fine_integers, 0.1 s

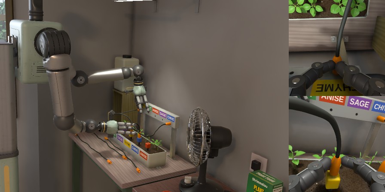R 564 -19 146, 98 -18 -10, -15 -95 25, 12, tips 0 -17 144, 23 100 131, 0 13 145, -23 102 130. L 705 137 216, 10 1 -100, 10 99 2, 0, tips 0 7 141, 23 -79 145, 0 -9 145, -23 -87 141. Base. Camera -318 -1597 751, 51 83 -22, 86 -51 5
56396,-1883,14583,21342,768,18800,1230,0,-1696,14370,2303,9993,13106,0,1304,14468,-2303,10169,12980,70538,13685,21553,1599,30391,272,0,0,669,14121,2303,-7890,14467,0,-917,14492,-2303,-8746,14101,0,0,0

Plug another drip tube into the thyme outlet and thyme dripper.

56585,-1816,14602,20998,1280,18533,1858,0,-1820,14523,2303,10238,12830,0,1804,14668,-2303,10278,12962,70545,13692,21543,1595,30381,276,820,0,1869,14421,2303,-9490,13567,0,-1617,14592,-2303,-9746,13301,0,0,0
